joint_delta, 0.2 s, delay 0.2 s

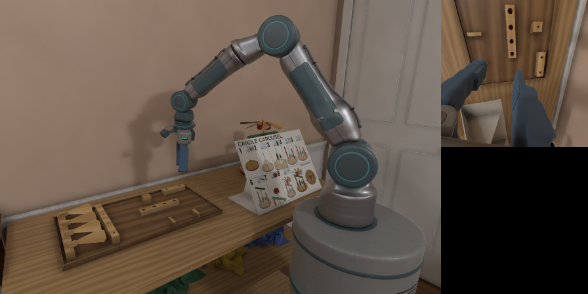R joints -35 27 98 -6 45 143, 527 324 190, 17 3 -98, 96 -24 16, 52. Torso joints 154. Base. Camera -388 686 507, 83 -49 -25, -51 -86 0

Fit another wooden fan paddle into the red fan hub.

R412564452501455482500
